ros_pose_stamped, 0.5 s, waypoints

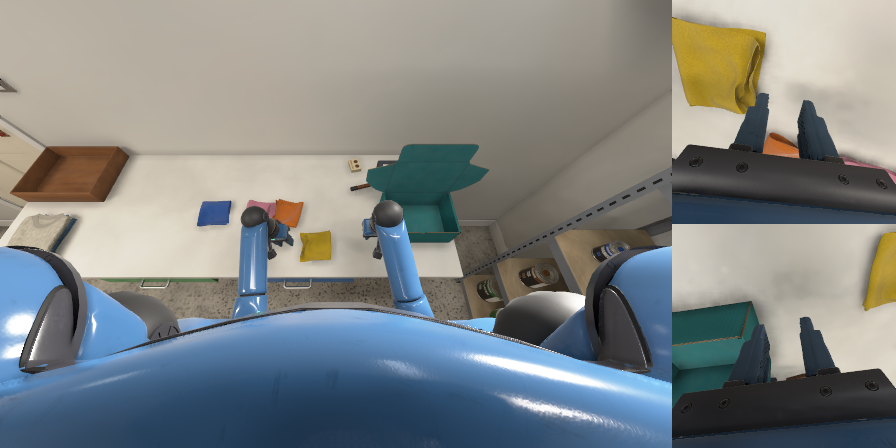R 417 -131 154, 19 0 -98, -4 100 -1, 35. L 424 193 72, 7 -21 -98, 1 98 -21, 34. Base. Head 0 63. Camera 93 0 872, 46 0 -89, 0 -100 0
right_pose: {position: {x: 0.4171, y: -0.1313, z: 0.1540}, orientation: {x: -0.020, y: 0.995, z: -0.001, w: 0.095}}
right_gripper: {position: 0.0349}
left_pose: {position: {x: 0.4236, y: 0.1934, z: 0.0723}, orientation: {x: 0.001, y: 0.994, z: -0.104, w: 0.034}}
left_gripper: {position: 0.0336}
base: {forward: 0.0000, left: 0.0000, turn_left: 0.000}
head: {pan: 0.000, tilt: 1.098}

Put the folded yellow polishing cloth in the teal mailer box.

right_pose: {position: {x: 0.4332, y: 0.0118, z: 0.0598}, orientation: {x: 0.002, y: 1.000, z: 0.021, w: 0.006}}
right_gripper: {position: 0.0319}
left_pose: {position: {x: 0.4237, y: 0.1934, z: 0.0723}, orientation: {x: 0.001, y: 0.994, z: -0.104, w: 0.034}}
base: {forward: -0.0001, left: -0.0001, turn_left: 0.000}
